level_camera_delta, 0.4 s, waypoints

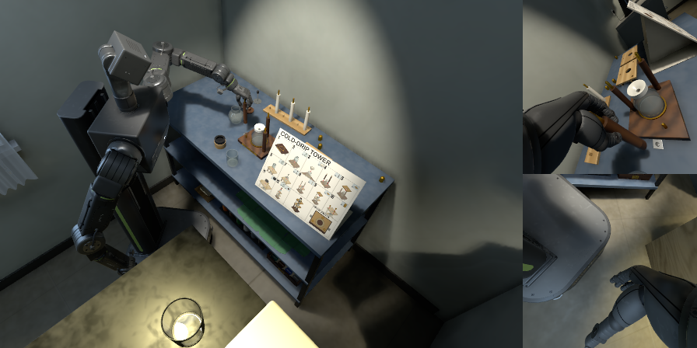R -554 1513 556, -61 78 15, 78 62 -8, 81, tips 13 -10 103, 18 89 104, 3 90 105, -11 90 102, -24 88 86. L -39 1002 1235, 12 99 -1, -98 12 18, 13, tips 13 -26 105, 21 -51 106, 5 -52 105, -8 -35 47, -18 -35 43. Base. Camera 1952, 3 78 63, 100 -4 0

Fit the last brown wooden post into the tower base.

R501500499499500501500t500500500r500500500 L491511498500502501487t501488496i499506498m500505498r500500500l501501501 B500500500
